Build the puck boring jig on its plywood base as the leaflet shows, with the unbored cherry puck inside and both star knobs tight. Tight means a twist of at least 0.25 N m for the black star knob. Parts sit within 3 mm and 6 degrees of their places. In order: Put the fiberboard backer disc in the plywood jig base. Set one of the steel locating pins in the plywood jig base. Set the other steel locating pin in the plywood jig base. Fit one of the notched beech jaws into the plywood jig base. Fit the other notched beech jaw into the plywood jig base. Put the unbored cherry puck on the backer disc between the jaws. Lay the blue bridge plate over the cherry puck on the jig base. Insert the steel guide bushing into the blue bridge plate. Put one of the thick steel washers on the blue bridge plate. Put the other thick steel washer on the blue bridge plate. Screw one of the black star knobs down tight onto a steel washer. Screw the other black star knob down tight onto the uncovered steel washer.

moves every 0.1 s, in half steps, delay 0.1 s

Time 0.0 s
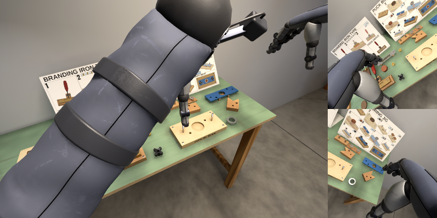C542 R585554356500600500466500594096t515488623i521606624m504606625r487607622l472604602e674515337 L503559318500600500534500406096t515512623i521394624m504394625r487393622l472396602e463548242

hold
B504500502
B515500507
B529500513
B542501519
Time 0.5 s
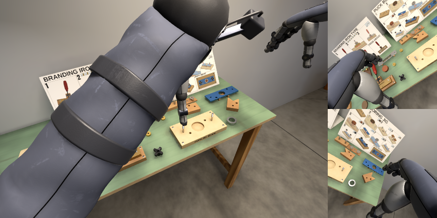C542 R583553358500600501464499593096t515488623i521606624m504606625r487607622l472604602e673515340 L501559320500600500536501407096t515512623i521394624m504394625r487393622l472396602e462548243

L493506513 B552501523
L493504507 B559501525
B561501526
R500498497 B558502527
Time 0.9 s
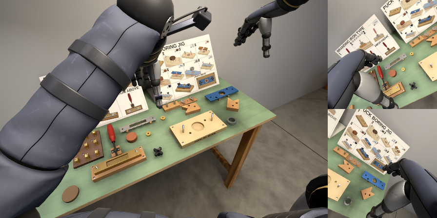C542 R565554380500600500458500591096t515488623i521606624m504606625r487607622l472604602e658515364 L486559335500600500542500409096t515512623i521394624m504394625r487393622l472396602e454548254

B551501524
B542501517
L504498496 B530500512
R507498495 B515500507
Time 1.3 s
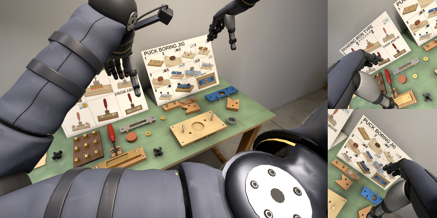C542 R547554396500600500452500588096t515488623i521606624m504606625r487607622l472604602e640515388 L471560347500600500548499412096t515512623i521394624m504394625r487393622l472396602e445548264

hold
hold
hold
hold
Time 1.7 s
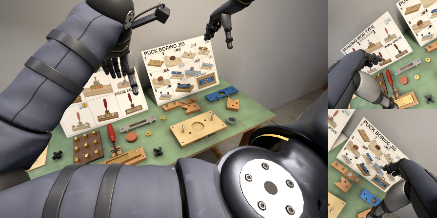C542 R546554397500600500451500587096t515488623i521606624m504606625r487607622l472604602e637515392 L471559347500600500548500413096t515512623i521394624m504394625r487393622l472396602e443548265

hold
hold
Li499500500m500510500r500504501
Li497500500m500534493r500524499l501512505
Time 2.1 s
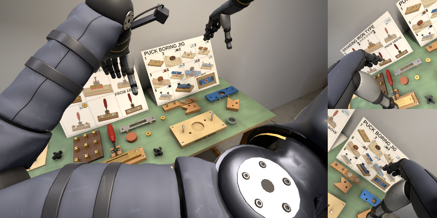C542 R546554398500600500452500587096t515488623i521606624m504606625r487607622l472604602e637515392 L470560348500600500548500413096t515512623i521394624m504394625r487393622l472396602e443548265

Li495500500m501555471r501558481l504543504
Li495500500m502550457r502560455l507563481
Lm502528461r503540449l506551456
Ll503524456
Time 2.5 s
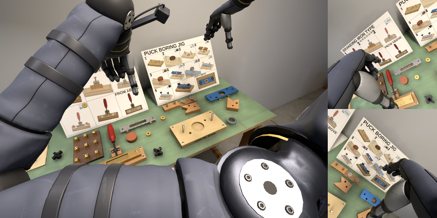C542 R546554397500600500452500587096t515488623i521606624m504606625r487607622l472604602e637515392 L471559347500600500548500413073t515512623i516395624m505452591r489456592l477451598e443548265

Lm500502492l500502474
Lm500501494l500500494
Lr500499496l500499497
hold
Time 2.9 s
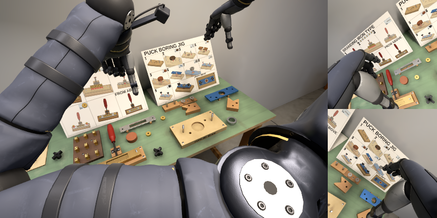C542 R546554397500600500452500587096t515488623i521606624m504606625r487607622l472604602e637515392 L471559347500600500548500413072t515512623i515395624m506457576r490461569l478462562e443548265

Ri499500500m500495500r500499500 Lr500500498l501500498
Ri497500500m500471496r500482501l500495503 Lr500500499l501500499
Ri495500500m501446477r501452490l503467506
Ri495500500m502446460r502437461l507440489
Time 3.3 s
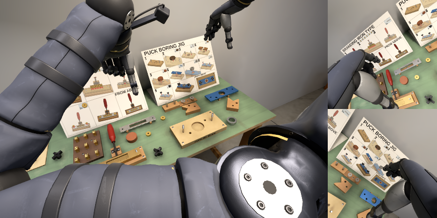C542 R546554397500600500452500587094t515488623i519606624m504589624r487596623l472602604e637515392 L471559347500600500548500413071t515512623i515395624m506457574r490460566l479461560e443548265

Rm502467455r502455449l507441460
Rm501489470r502480459l502469454
Rr501497482l501494468
Rr500499496l501501491
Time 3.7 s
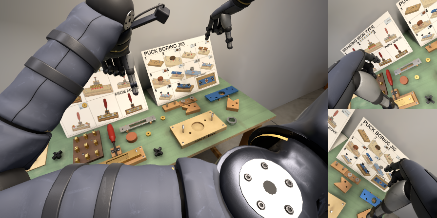C542 R546554397500600500452500587072t515488623i515605624m506544576r490540572l478538567e637515392 L471559347500600500548500413071t515512623i515395624m506457574r490460566l479461560e443548265

Rr500501495l501500496
Rr500501496
R509504503r500500498 L494506492500504500500
R522510509r500500499 L487516482501510501500
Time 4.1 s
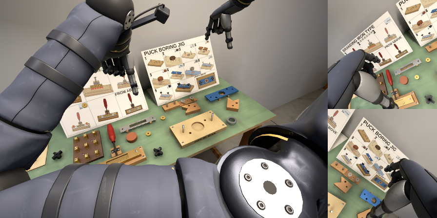C542 R546554397500600500452500587072t515488623i515605624m506544575r490540567l479539560e637515392 L471559347500600500548500412071t515512623i515395624m506457574r490460566l479461560e443548265

R536522523 L469530471501518501500
R548534536500498500500t500502500i500496501 L455546463500526500500t500498500i500504501
R560544547t500510502i500485502 L443560458500532500500t500490502i500516502
R567550557t500512501i500484501 L435568456500536500500t500488501
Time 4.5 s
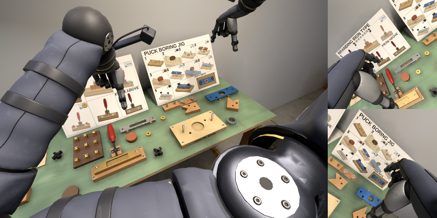C542 R554560403500600500451500587070t515489623i515603624m506544575r490540567l479539560e645520393 L463567341500600500534500406069t515511623i515397624m506457574r490460566l479461560e444552252

R570552560500498500500t500509501i500494501e575550490 L432568453500536500500t500487501i500507501
R572552558t500515501i500489501m500500498r500500498l500500499e573548483 L430568452500536500500t500496500i500503500
R570552557t500503500i500498500m500500499r500500499l501500500e569552482 L430570452500538500500t500496500
R569552558t500504499i500498499l501500500e563550479 L430570452500538500500t500495500i500505500
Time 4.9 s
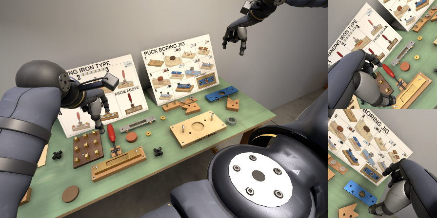C542 R570571416500600500450500587047t515504625i515588626m506544574r490540566l479539559e661532391 L448582331500600500507500400051t515499625i515409626m506457574r490460566l479461560e451556232

R567552560500498500500t500510500i500493500l500500499 L430570452500538500500t500499500i500499500
R570552560t499500500i500502500l499500500 L432570453500538500500t500495500i500504500
R570554560t500498500i500502500 L432570453501538501500t500501500i500499500
R569554558l500500501 L432570453501538501500
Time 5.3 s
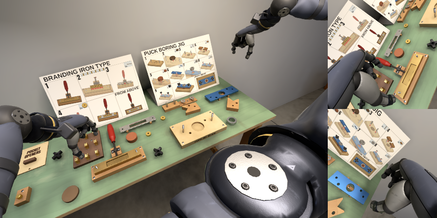C542 R585582429500600500449500586041t515509625i515585626m506544574r490540566l478539559e674542386 L433598320501600500479500402045t515495625i515412626m506457574r490460566l479461560e455556225

R566556556501498499500 L432572453499538501500t500501500
R564560554 L432572456499538501500
R558562549500498500500 L435576456499538501500
R550560541 L438578458500538503500
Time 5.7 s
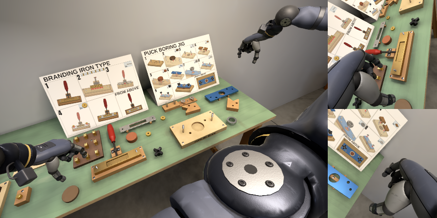C542 R599595441500600500448500585047t515505624i515589626m506544574r490540566l478539560e681550381 L418613310501600500453500412047t515496625i515411626m506457574r490460566l479461560e452557228

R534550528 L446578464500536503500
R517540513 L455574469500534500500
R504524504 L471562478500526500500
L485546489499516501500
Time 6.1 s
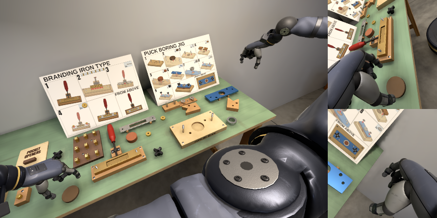C542 R605605446500600500448500585047t515505624i515589626m506544574r490540566l478539560e684554379 L408630303501600501432501427047t515496625i515411626m506457574r490460566l479461560e448562239

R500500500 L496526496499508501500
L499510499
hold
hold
